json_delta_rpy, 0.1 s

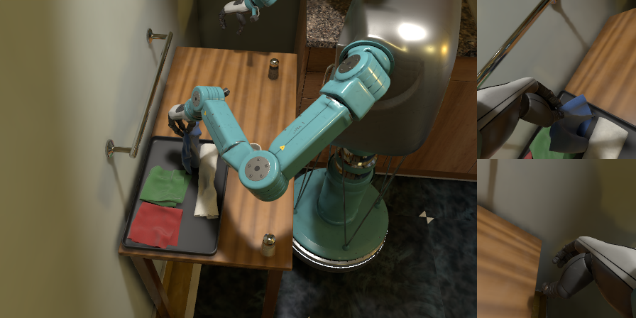R 567 -258 122, 14 -2 -99, 98 -12 14, 45, tips 15 16 124, 21 77 125, 4 77 125. L 514 268 131, -4 0 -100, -99 12 4, 0, tips 15 -45 123, 22 -56 125, 4 -55 124. Base. Camera 83 983 1107, 20 -56 -81, -94 -34 0

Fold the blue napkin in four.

{"left": {"position": {"x": 3.4, "y": 1.0, "z": -2.9}, "rotation": {"roll": 0.3, "pitch": 0.4, "yaw": 0.8}}}
